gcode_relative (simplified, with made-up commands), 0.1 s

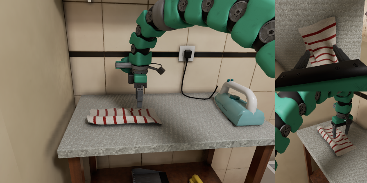R 654 -180 80, -2 2 -100, -67 74 3, 76. Camera 246 357 393, 57 -73 -38, -78 -62 3

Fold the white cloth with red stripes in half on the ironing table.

G91 G1 X15.5 Y10.4 Z1.1 A0.6 B-0.2 C-9.0 S76.5
